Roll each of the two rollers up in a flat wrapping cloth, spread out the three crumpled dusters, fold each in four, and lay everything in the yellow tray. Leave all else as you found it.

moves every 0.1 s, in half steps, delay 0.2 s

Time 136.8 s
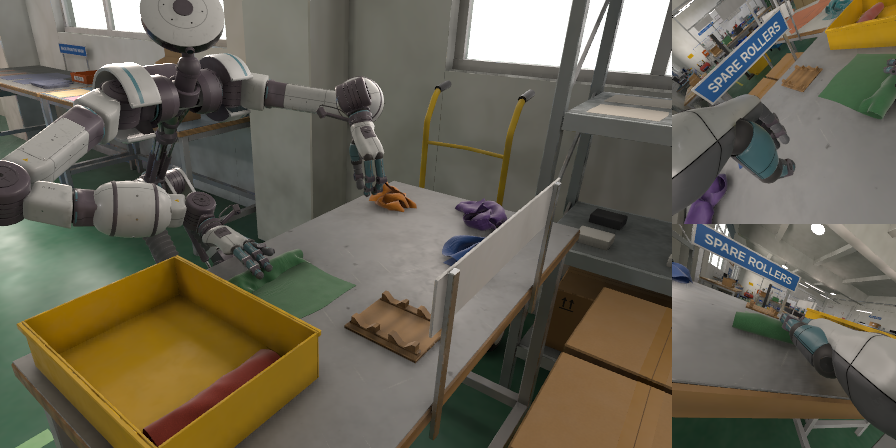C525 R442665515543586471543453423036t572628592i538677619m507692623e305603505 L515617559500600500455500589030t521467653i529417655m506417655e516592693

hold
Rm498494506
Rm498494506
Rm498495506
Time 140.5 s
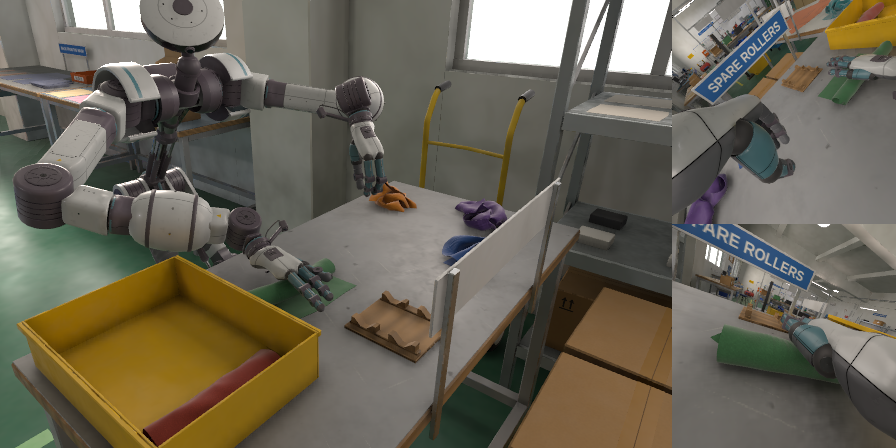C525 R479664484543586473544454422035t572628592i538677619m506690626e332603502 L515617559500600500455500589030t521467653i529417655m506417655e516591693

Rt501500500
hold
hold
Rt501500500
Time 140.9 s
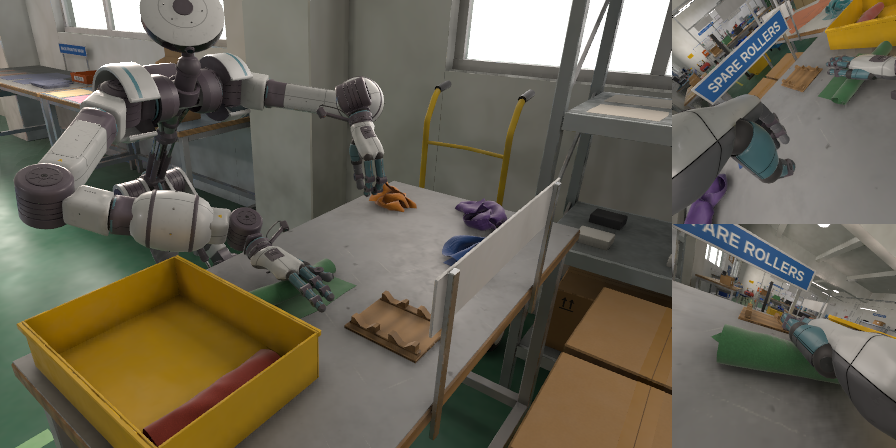C525 R479664484543586473544454422035t572628591i538677619m506690626e332603502 L515617559500600500455500589030t521467653i529417655m506417655e516591693

Rt499500500
Rt501500500
Rt497501500
hold
Rt498501500
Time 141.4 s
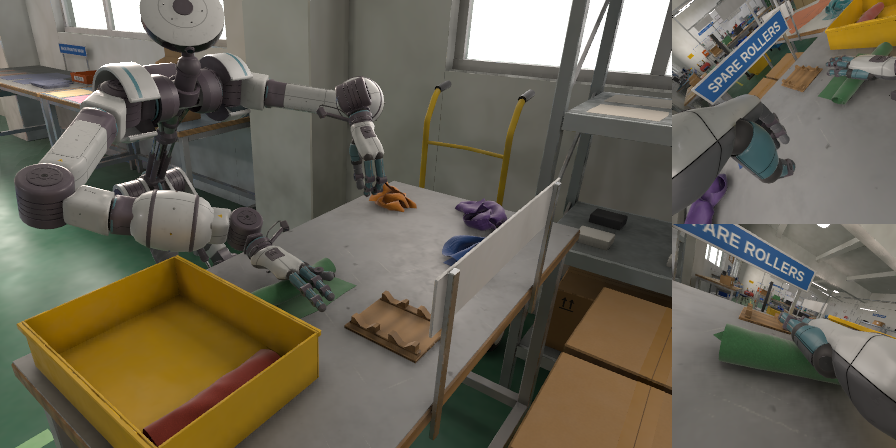C525 R479664484543586473544454423036t576627591i538677619m506690626e332603502 L515617559500600500455500589030t521467653i529417655m506417655e516591693

hold
R502500500
R500490500t499500500
R495478503t500499500
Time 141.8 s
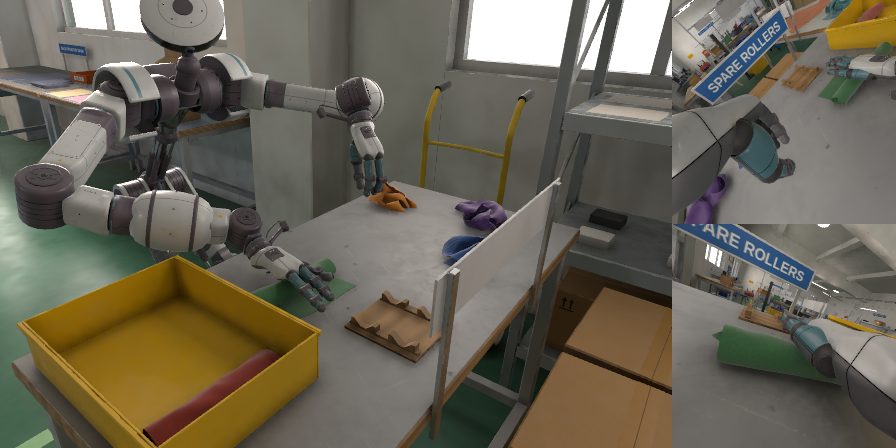C525 R479664484543586473544454422035t573628591i538677619m506690626e332603502 L515617559500600500455500589030t521467653i529417655m506417655e516591693

R486468512t499500500
R475470523
R461482535t500500501e468486498
R452492542e464488499
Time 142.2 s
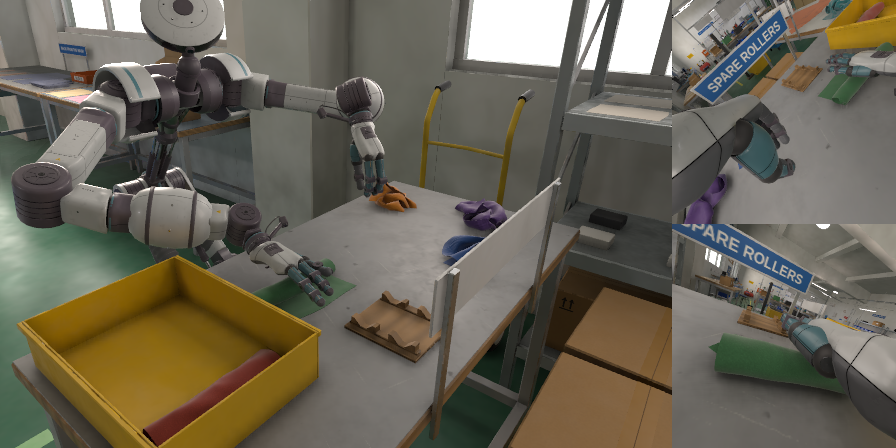C525 R478660485543586473543454423035t572628591i538677619m506690626e330602502 L515617559500600500455500589030t521467653i529417655m506417655e516591693

R452496544e462492501
R452498542e463496503
R452504542t500500499e465500505
R459514535e471506506
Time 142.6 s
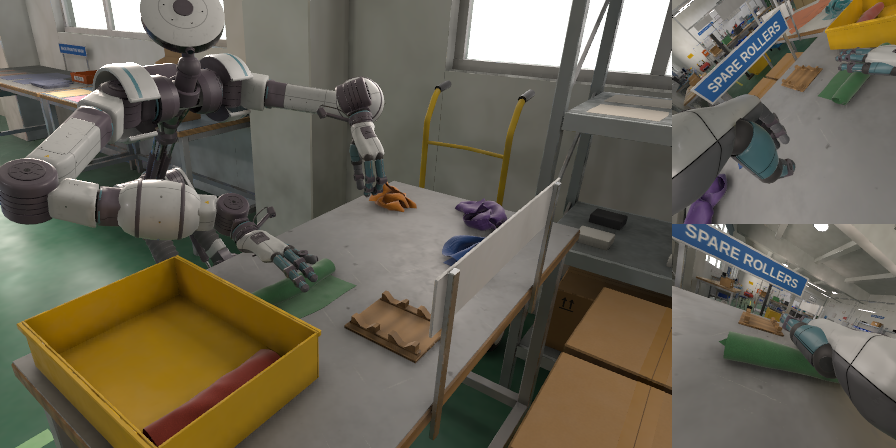C525 R469657493543586472543454423035t573628592i538677619m506690626e323600502 L515617559500600500455500590030t521467653i529417655m506417655e516592693

R477530523e487510504
R491538509
R500532502
R500520500
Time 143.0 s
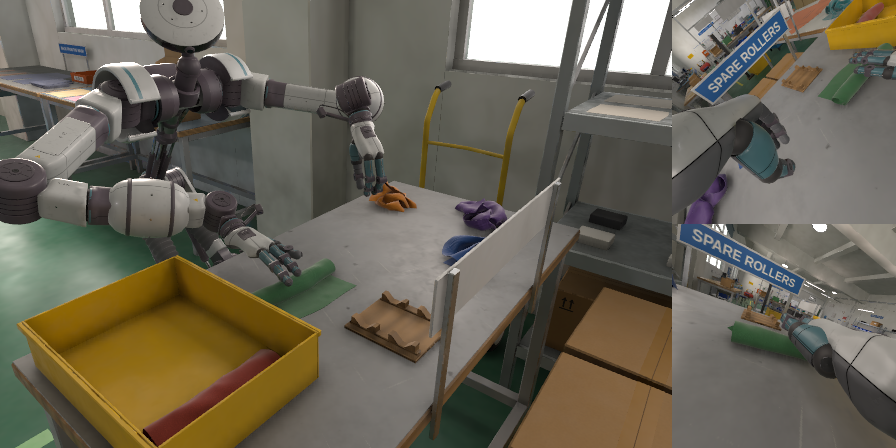C525 R461660500543586472543453423035t572628591i538677619m506690626e317601503 L515617559500600500455500589030t521467653i529417655m506417655e516592693

R500508500
hold
hold
hold
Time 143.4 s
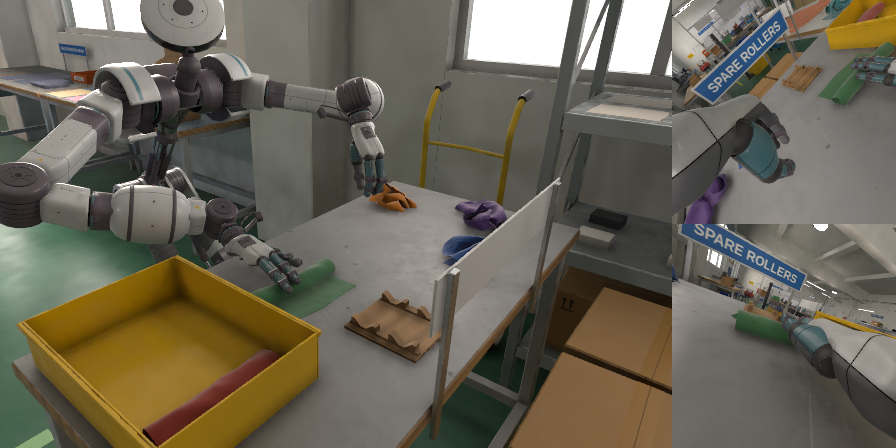C525 R460664500543586472543453423036t573628591i538677619m507691624e317603503 L515617559500600500455500589030t521467653i529417655m506417655e516592693

R505502497m499498502
R509502491
R516504486m499498502
R521504483m500498502
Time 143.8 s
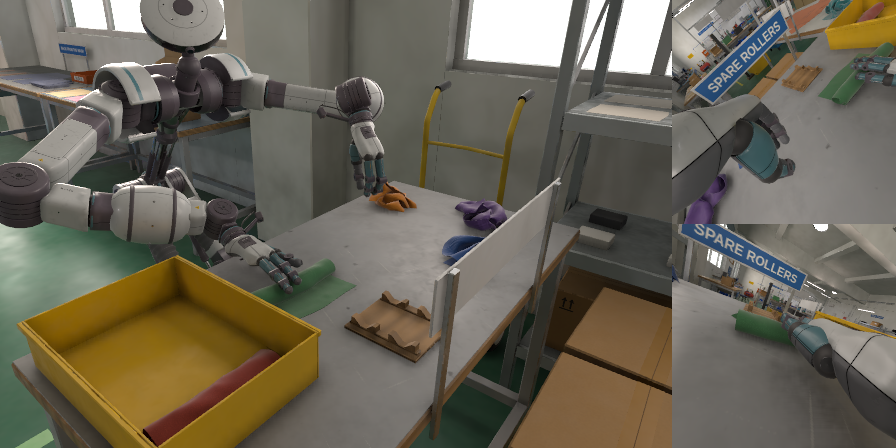C525 R461664500543586472544453423036t573628591i538677619m506690625e317603503 L515617559500600500455500589030t521467653i529417655m506417655e516592693

R523504481m500498502
R523504479e521496497
R523504477
R525502477
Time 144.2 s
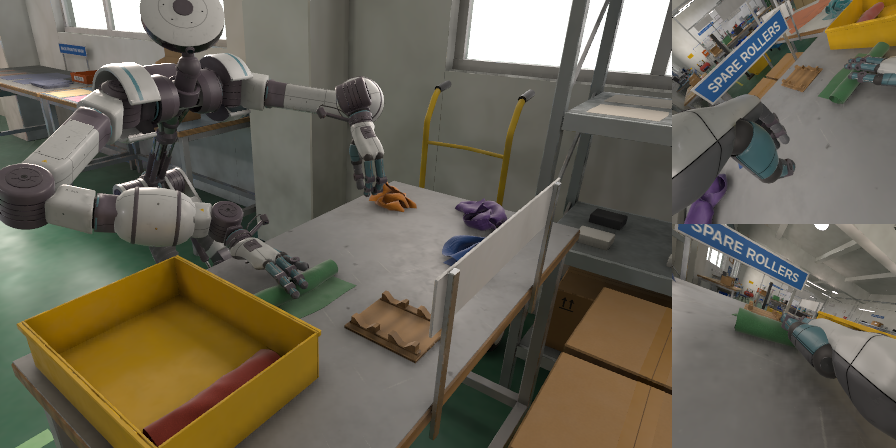C525 R465665496543586472544454423035t573628591i538677619m506689626e320604503 L515617559500600500455500589030t521467653i529417655m506417655e516592693

R525502477
R525502479
R523502479498502500500t500500501m500500501
R525502479
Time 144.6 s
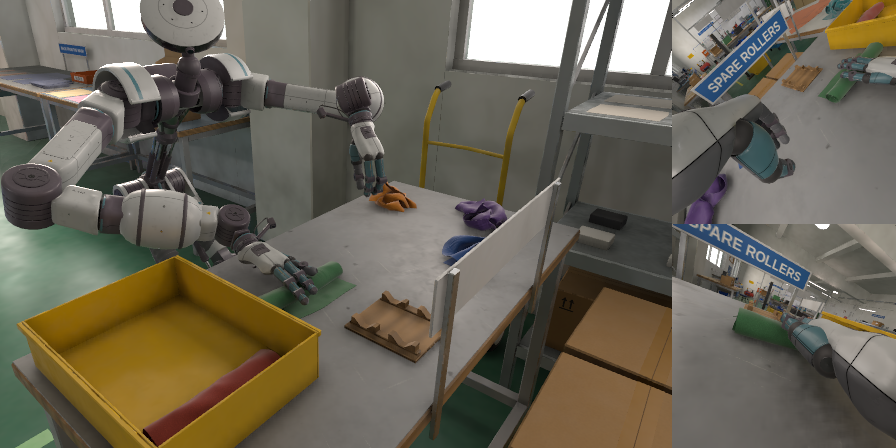C525 R470665491543586473544454423034t573628591i538677619m506688627e324604502 L515617559500600500455500589030t521467653i529417655m506417655e516592693

R525502479t499500501m500501500e522500499
R525502477e520496499
R525502477498500498500m500499501e522498499
R525504477m500501499
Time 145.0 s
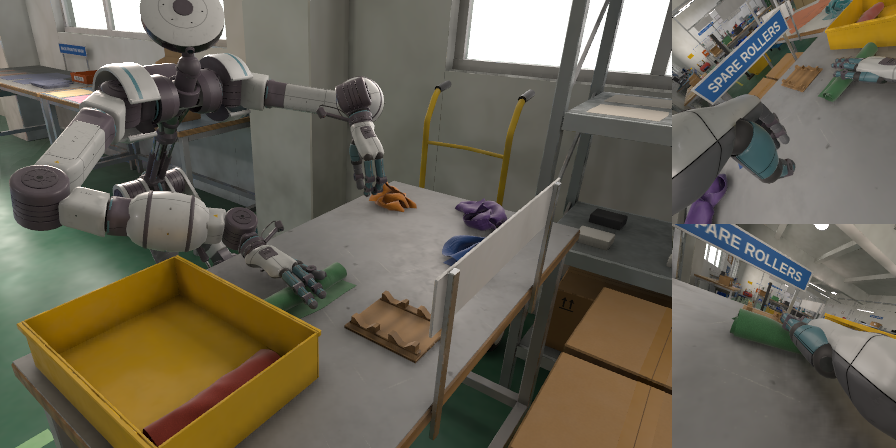C525 R475665488543586471543453423035t573628592i538677619m506690626e329604503 L515617559500600500455500589030t521467653i529417655m506417655e516592693

R525504477m500501498
R523504477498500500500m500500499
R525504477
R525502479498500500500
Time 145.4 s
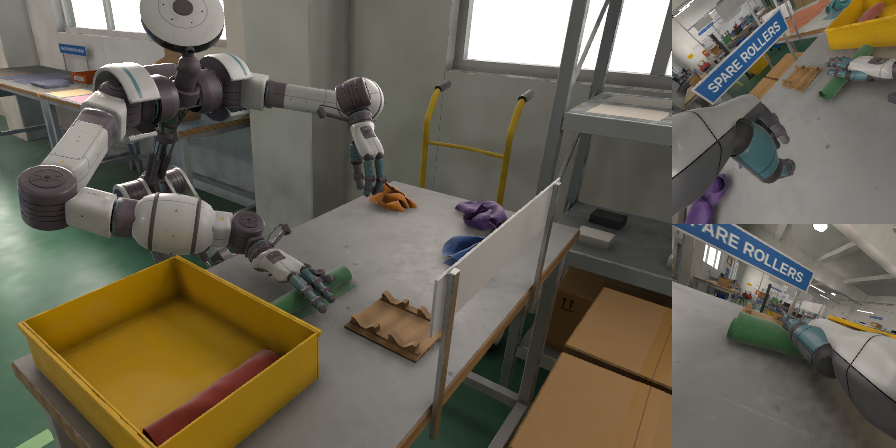C525 R480665483544585471542452423035t572628591i538677619m506691625e333604503 L515617559500600500455500589030t521467653i529417655m506417655e516592693

R525502477
R525502477496500499500
R525502477e526500502
R525504479498502500500e526498502
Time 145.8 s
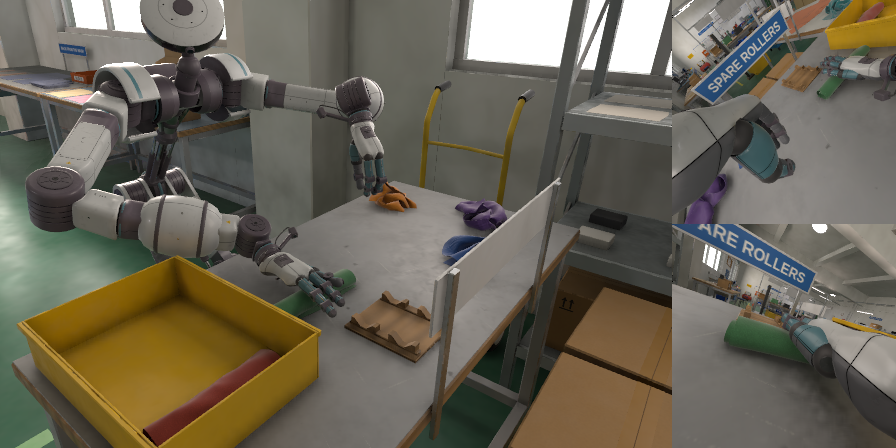C525 R486665478544585470542451423035t572628591i538677619m506690625e337605503 L515617559500600500455500589030t521467653i529417655m506417655e516592693

R521504481e524500501
R519504482498500500500e516504502
R514506486t501499501e514502502
R510506489
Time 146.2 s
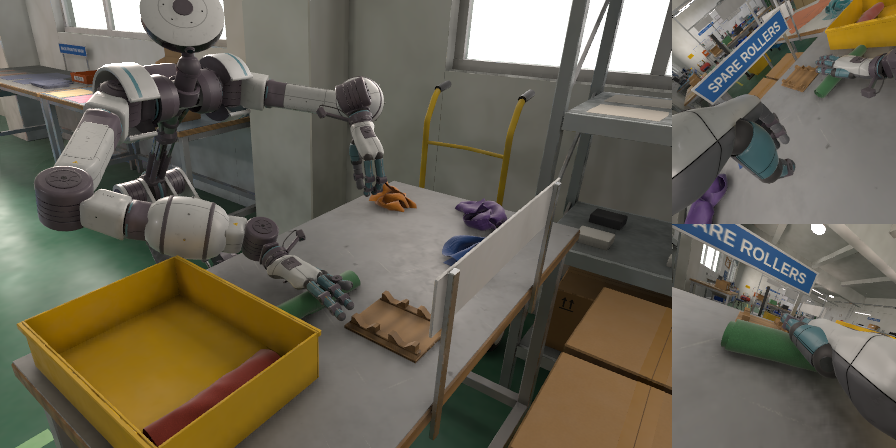C525 R491664474545584469541450424035t572628592i538677619m506690625e342605503 L515617559500600500455500589030t521467653i529417655m506417655e516592693

hold
R504508499
hold
hold
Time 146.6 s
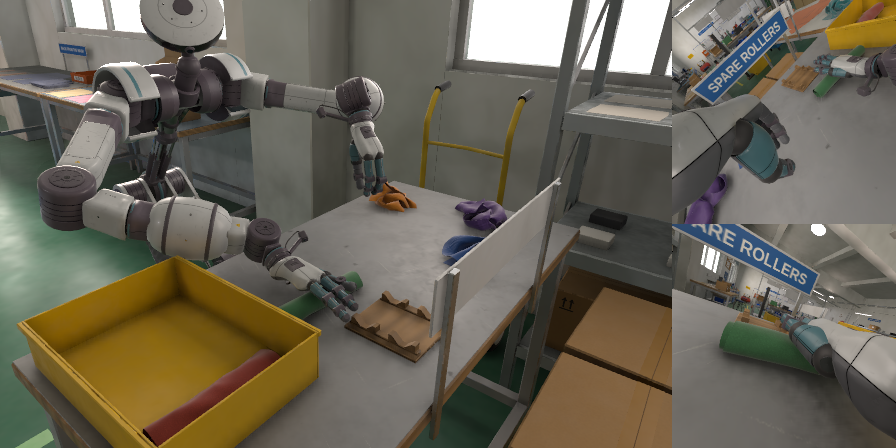C525 R492664473545584469541450424036t573627592i538677619m506690625e344605503 L515617559500600500455500589030t521467653i529417655m506417655e516591693

hold
R500494500
R500478500t499501500
R498456500501498504500
R496440499505496509500t499501499e493454489
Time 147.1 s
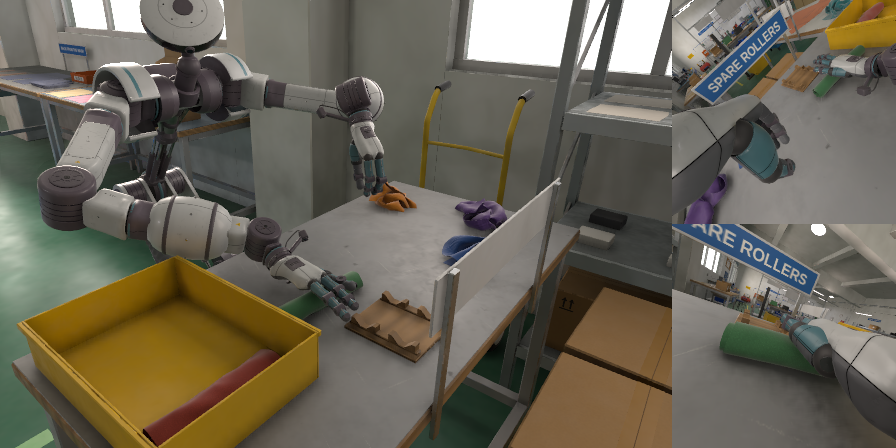C525 R492663473545584469541450424036t573627593i538677619m506690625e344605503 L515617559500600500455500589030t521467653i529417655m506417655e516591693

R494436499508492517500t501500499
R494442501511488524500t500500499
R494448499515484526500
R494452499515484526500t499500500
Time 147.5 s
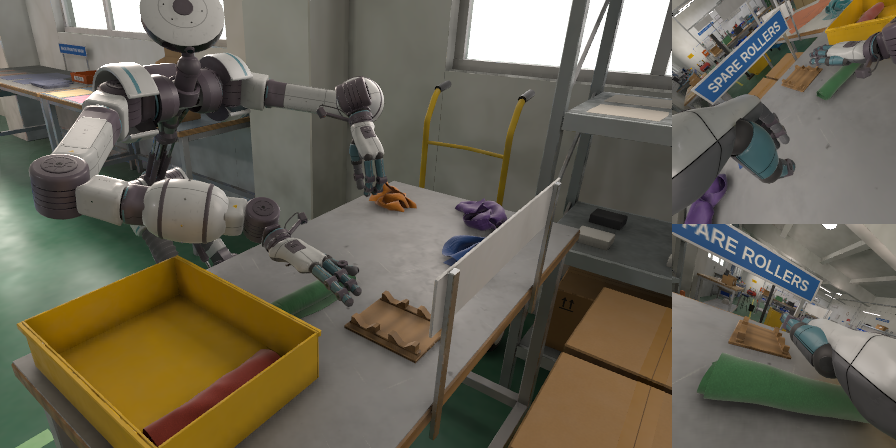C525 R492653473540587473547455424035t573628592i538677619m506690625e343597502 L515617559500600500455500589030t521467653i529417655m506417655e516591693

R494454499515484526500e513434494
R494454499515486526500e517438496
R496452499515486526500
R496456499515486526500
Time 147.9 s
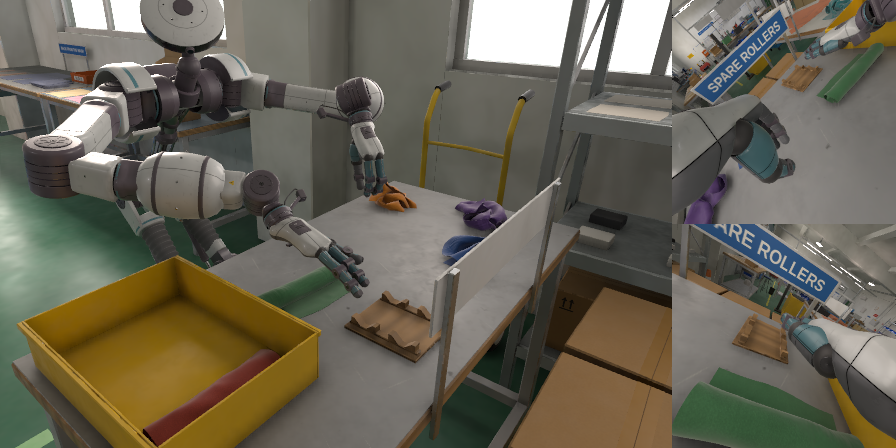C525 R489642473523596486564474427035t572628591i538677619m506690625e344585500 L515617559500600500455500589030t521467653i529417655m506417655e516592693

R496460501513486524500
R496468501511488520500
R498476500508492515500
R498484500507494511500
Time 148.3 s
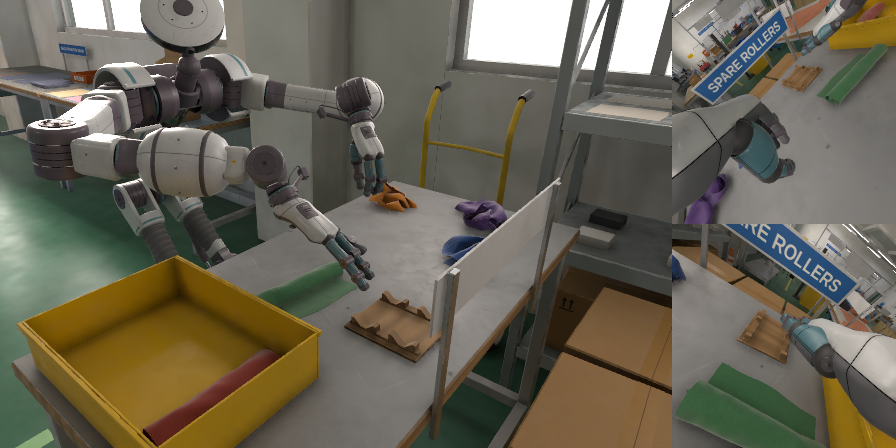C525 R488634474506600497574493433035t572628591i538677619m506690625e348575500 L515617559500600500455500589030t521467653i529417655m506417655e516592693

R500490500
hold
hold
Rt501500500
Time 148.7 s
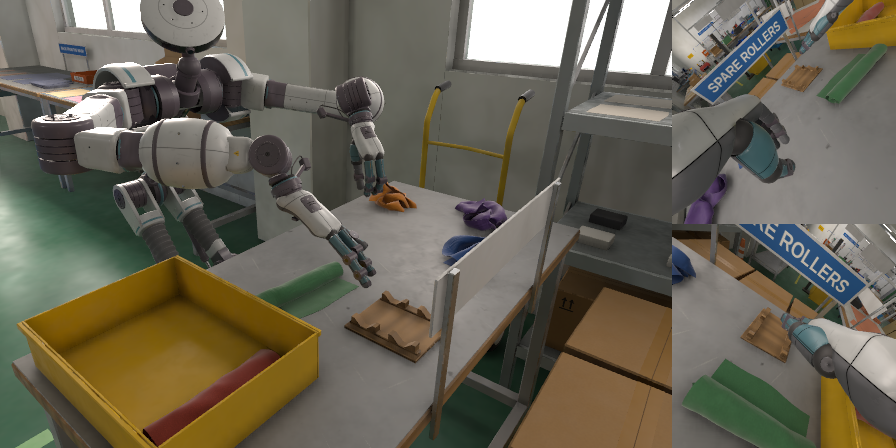C525 R487631474500600500576500435035t572628591i538677619m506690625e351573501 L515617559500600500455500589030t521467653i529417655m506417655e516592693

Rt513491506i498494507m500497504
Rt527461525i496485515m500484514
Rt516425546i494468526m500466523
Rt475399554i495467524m500458520
Rt430399535i496470517m499466513
Rt438435514i498482508m499477506
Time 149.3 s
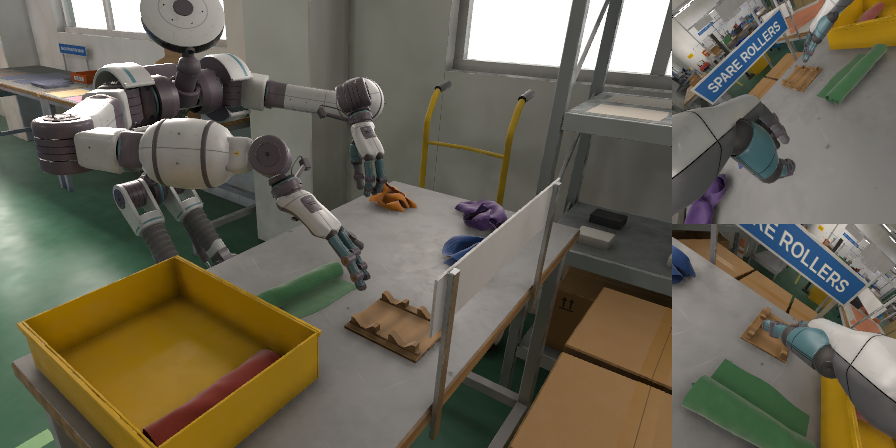C525 R487631474500600500576500435055t597590618i534660636m506671641e351573501 L515617559500600500455500589030t521467653i529417655m506417655e516592693

Rt460467499m500486503
Rt485487497
Rt492500499i500499500m500495500
R500502500t496507501i500497500m500494500
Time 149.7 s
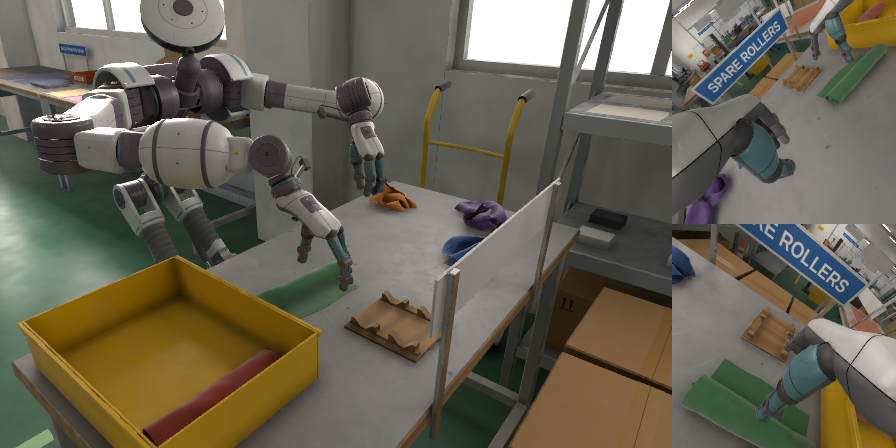C525 R487631474500600500576500435117t529492654i530627655m506633654e351573501 L515617559500600500455500589030t521467653i529417655m506417655e516592693

R500504500t498512501i500495499m500492500
R500506500t500511500i500496498m500490500
R500508500t500507500i500496498m500490500
R500508500i500495499m500490500
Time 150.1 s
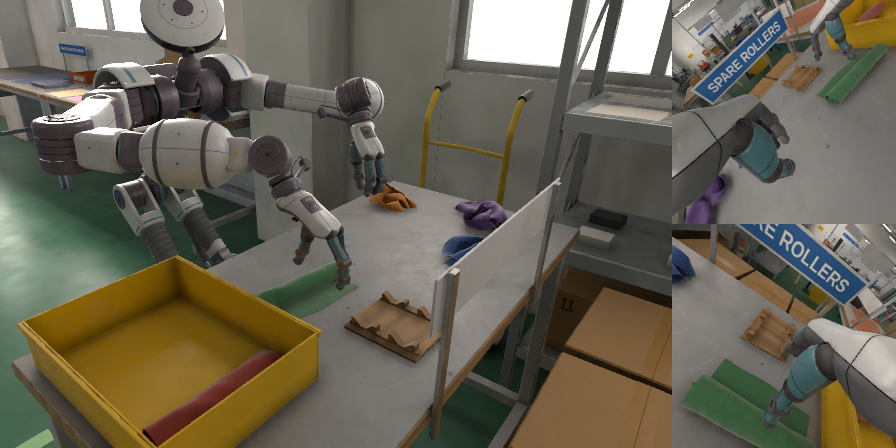C525 R487631474500600500576500435107t521495653i529619657m506625654e351573501 L515617559500600500455500589030t521467653i529417655m506417655e516592693

R500508500t500502498i500495500m500490500
R500508500i500495500m500495500
R500510500t500504500i500495500m500496500e502494500
R500510500t500501500i500499500m500499500e502494500
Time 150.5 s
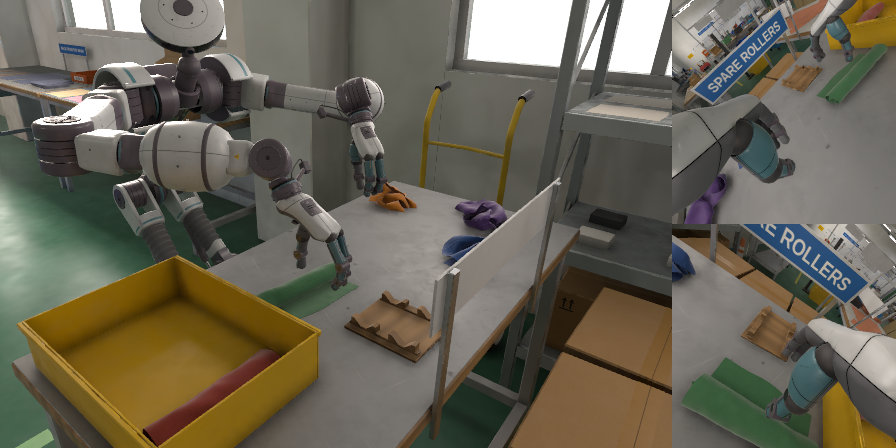C525 R487633474500600500576500435089t521503653i529613654m506612654e351574501 L515617559500600500455500589030t521467653i529417655m506417655e516592693

R500508500t500508501i500496501m500497500
R500508500t500501500i500498500m500499500
R500506498t500502500
R500504500t500508500i500495500m500497500
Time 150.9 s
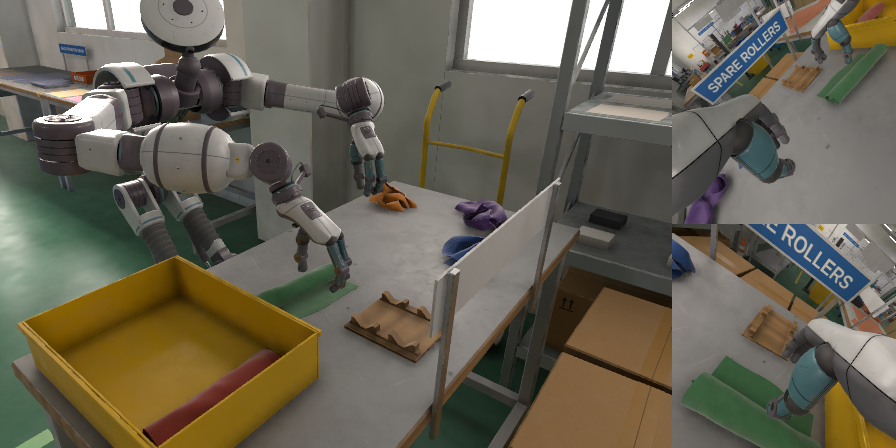C525 R487635474500600500576500435081t522507653i529609655m506608654e351573501 L515617559500600500455500589030t521467653i529417655m506417655e516592693

R500504500t500501500i500499500m500499500
Rt500498500i500501500m500501500
hold
Rm500501500
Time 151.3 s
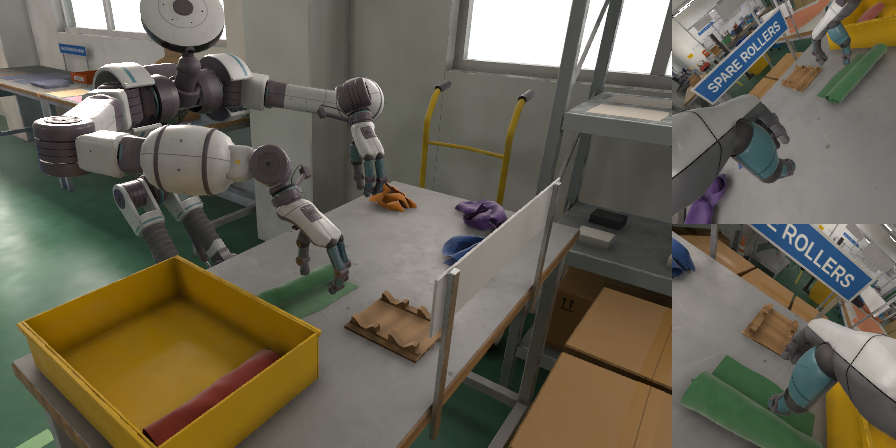C525 R487636474500600500576500435072t522513654i529604655m506606654e351574501 L515617559500600500455500589030t521467653i529417655m506417655e516592693

hold
Ri500501500
Rt520508501i501513499m500505501
Rt554538493i503528494m500523501
Rt567568473i506551479m500551493
Rt544587451i506552471m500562481
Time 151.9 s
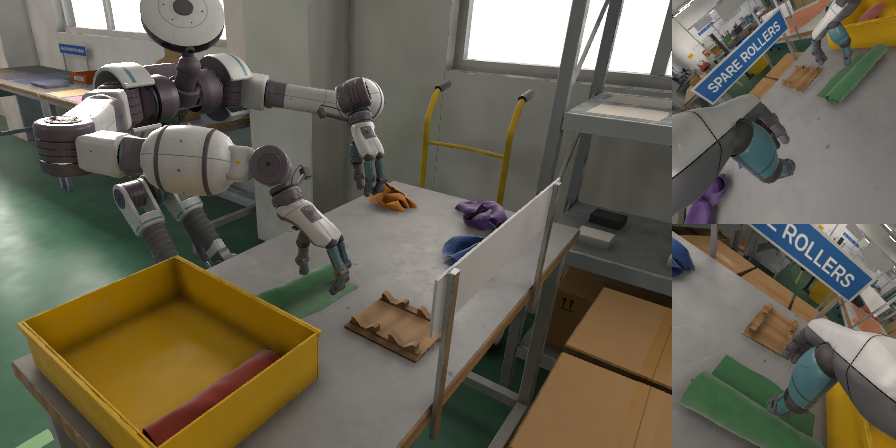C525 R487636474500600500576500435079t527510654i530610655m506609655e351574501 L515617559500600500455500589030t521467653i529417655m506417655e516592693

Rt500582445i505538473m500547478
Rt481552464m501524484
Rt485522484i501506493m501512488
Rt489508496m500509491
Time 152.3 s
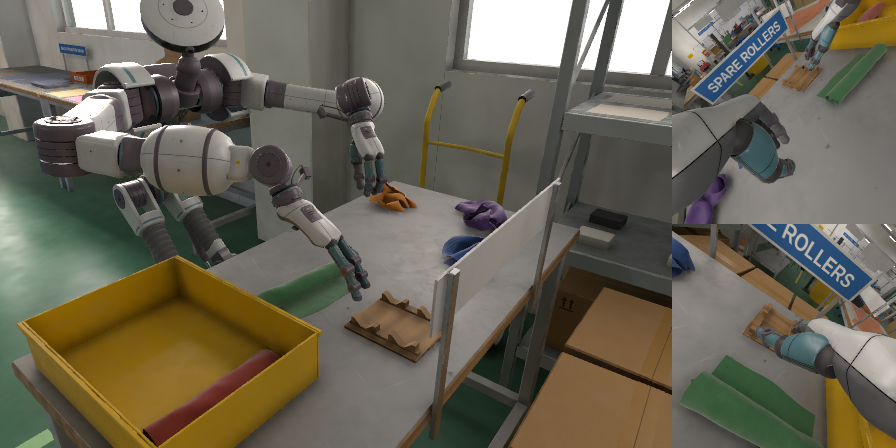C525 R487636474500600500576500435050t594603608i536671626m506675639e351574501 L515617559500600500455500589030t521467653i529417655m506417655e516592693

R498500502t493503501i500501499m500506494
R493506509497504495500
R483514518495508491500t499501500
R474524529492514487500t499501500
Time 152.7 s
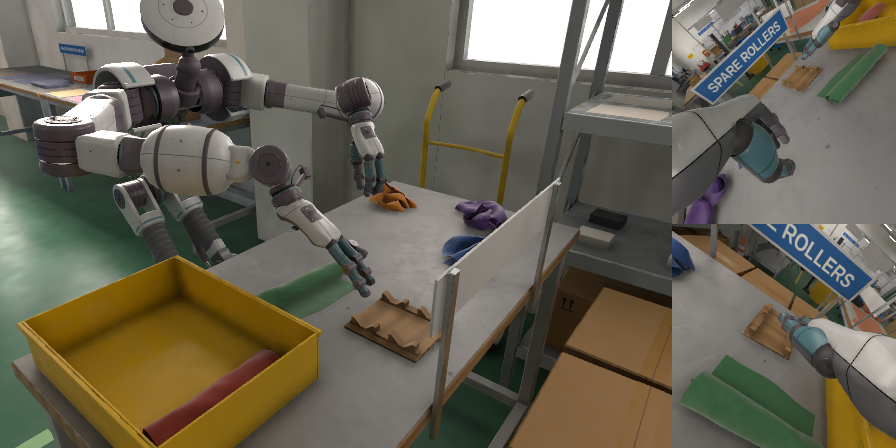C525 R487636474500600500576500435036t575627592i537677619m506690626e351574501 L515617559500600500455500589030t521467653i529417655m506417655e516592693

R467530536488518482500t498501499
R462536541487520478500t497502499
R458538545487520476500t500500499
R457540547487520476500e451538501
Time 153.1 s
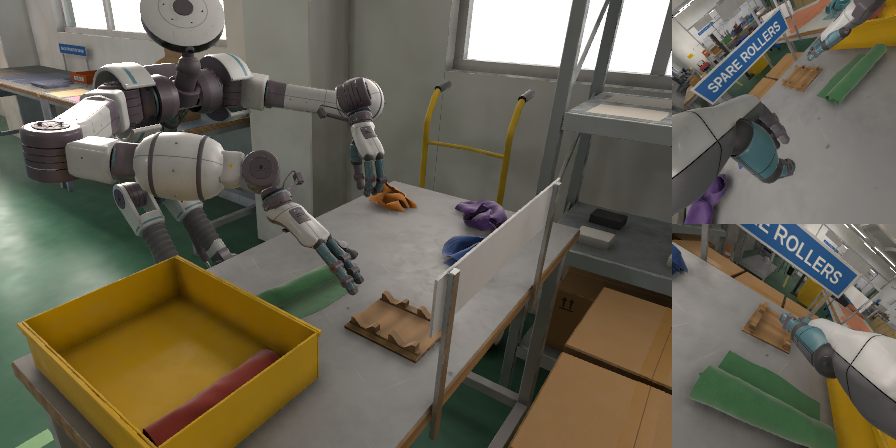C525 R484639478507600495571491430036t574627593i537677619m506690626e343577500 L515617559500600500455500589030t521467653i529417655m506417655e516592693

R459542549487522478500e462534501
R459542549487522478500
R459544547487522478500
R464544543487520478500
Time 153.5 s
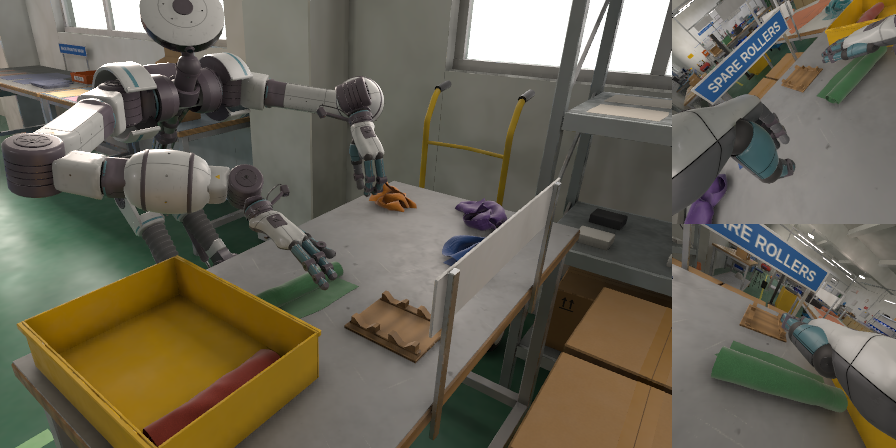C525 R474647487525595482554471421035t573628592i537677620m506690626e332585499 L515617559500600500455500589030t521467653i529417655m506417655e516591693

R466550540488518482500
R476552529491512489500e503536506
R488550514495508493500e507526505
R497540506
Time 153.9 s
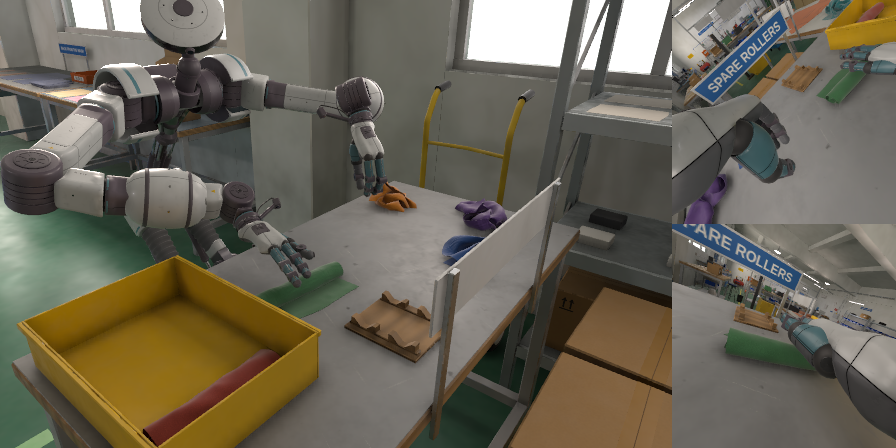C525 R467656496537588470536457418035t573628591i537677620m506690626e328595501 L515617559500600500455500590030t521467653i529417655m506417655e516592693

R500528502
R498514500
hold
Rm499498502
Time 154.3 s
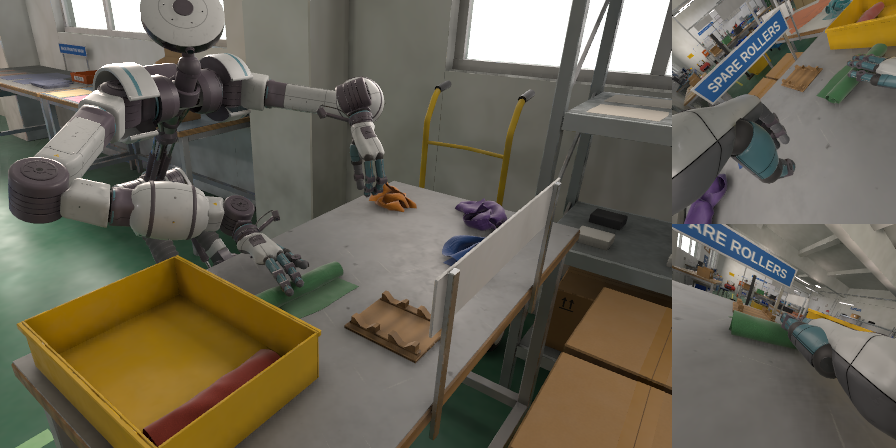C525 R465664498539586467532454417036t573628591i537677620m507690625e330600501 L515617559500600500455500589030t521467653i529417655m506417655e516592693

hold
R502502498m499497503
R505502495
R510502489
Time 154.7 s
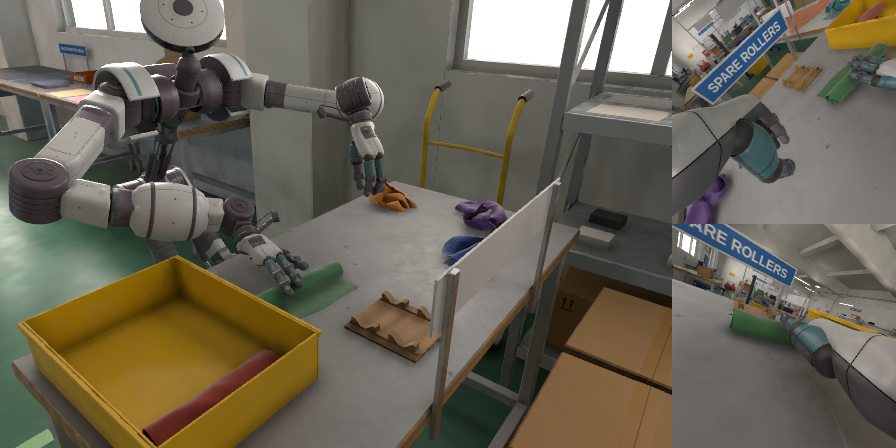C525 R465664498538586466532453418036t573628591i537677620m507691624e329600501 L515617559500600500455500589030t521467653i529417655m506417655e516592693

R514504484m499498503
R521504481
R523504479
R525504477m499497503e520496499
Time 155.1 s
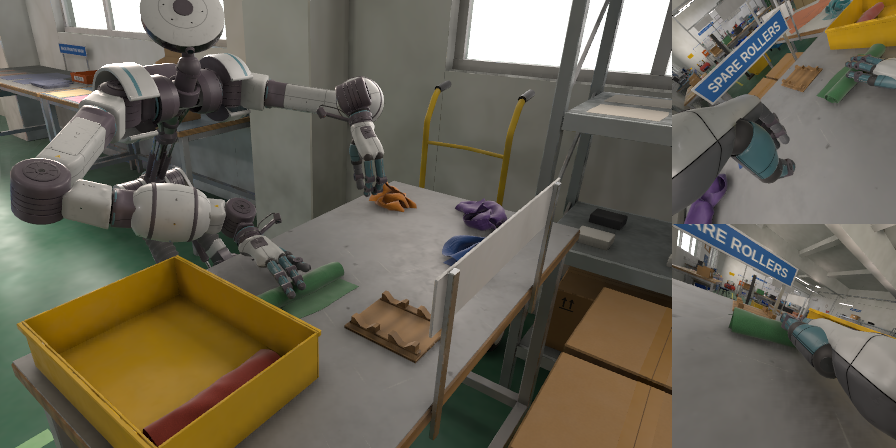C525 R467664496538586466532453418036t573628591i537677620m507690625e331600502 L515617559500600500455500589030t521467653i529417655m506417655e516592693

R526506475e520494499
R526504475
R526502475
R526502475
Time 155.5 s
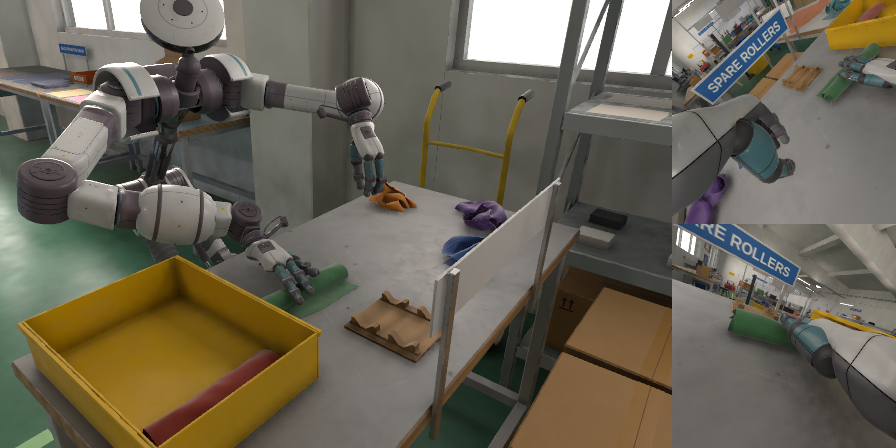C525 R472665491538586466532454418035t573628591i537677620m506688627e335600501 L515617559500600500455500589030t521467653i529417655m506417655e516592693

R524502475t499501500m500500501
R524502475498500498500m500501500
R525502477t499500501m501501499e522498501
R526502475t498500501m501500499
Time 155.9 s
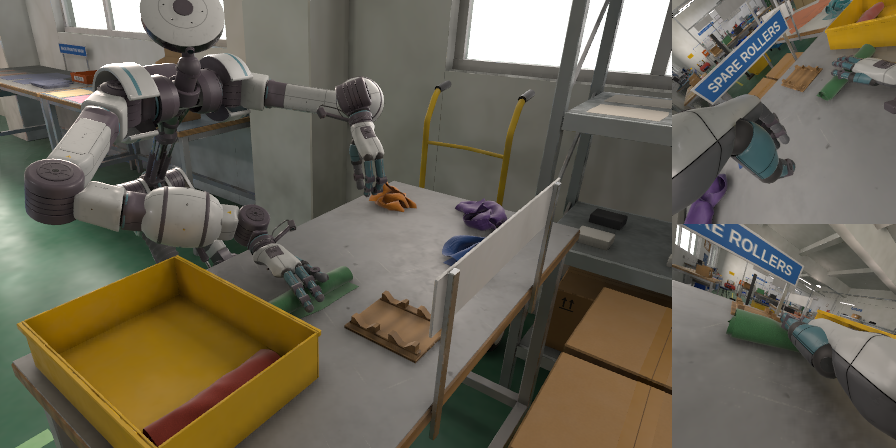C525 R477665487538586467532454417034t573628591i537677620m505688627e338600502 L515617559500600500455500589030t521467653i529417655m506417655e516592693

R526502475498500500500m501500499
R524502475m500501499
R524502475
R526504475e528498502
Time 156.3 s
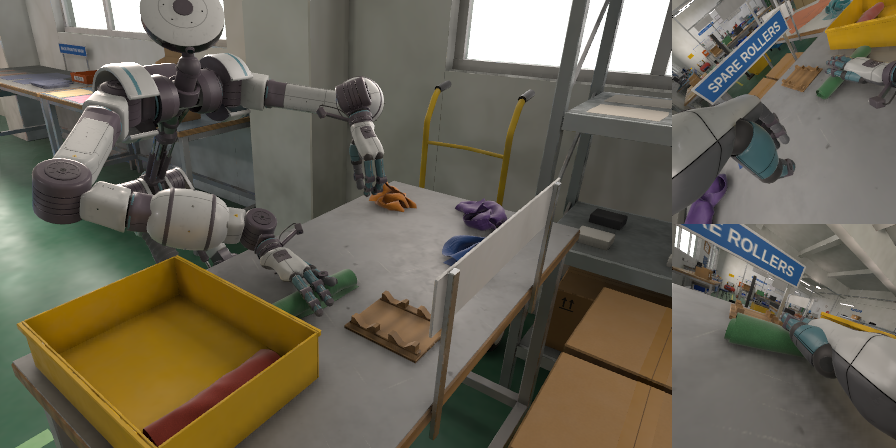C525 R482665482539586466532453418034t572629591i537677620m506689627e342600502 L515617559501600500455500589030t521467653i529417655m506417655e516592693

R526504473498502500500t500499502
R526502473
R526504475
R526504475
